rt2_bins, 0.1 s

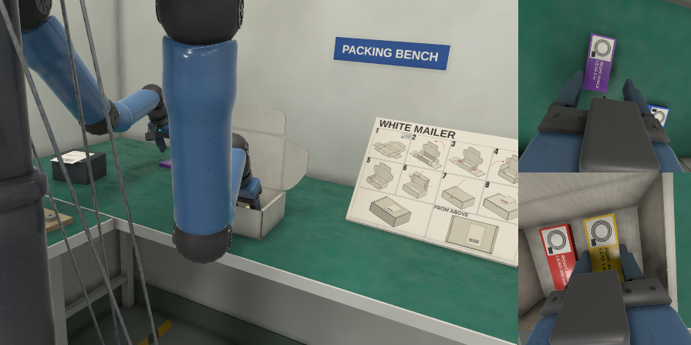R 505 -21 23, 45 8 -89, 18 -98 0, 52. L 720 438 63, 47 5 -88, 11 -99 1, 74. Base. Camera -427 -645 502, 80 51 -31, 55 -83 6

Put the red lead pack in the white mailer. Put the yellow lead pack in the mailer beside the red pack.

0 128 128 128 128 128 128 140 134 133 125 129 126 127 53 128 128 128
